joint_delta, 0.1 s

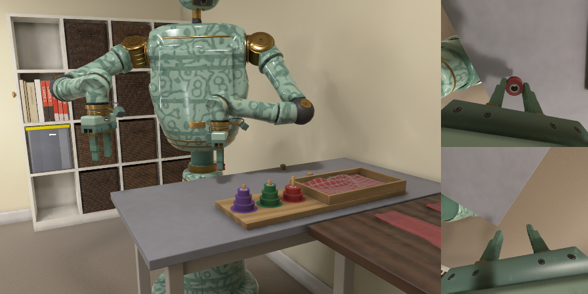R joints 58 47 -61 103 106 -118 13, 457 -258 926, 0 -1 -100, 97 -25 0, 50. L joints 42 30 -74 122 88 -126 33, 295 90 850, 0 -1 -100, 100 -4 0, 33. Torso joints 368. Base. Camera 1509 147 1155, -98 -4 -20, -4 100 -2

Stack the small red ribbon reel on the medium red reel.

L548518506524573476529494 B500500500
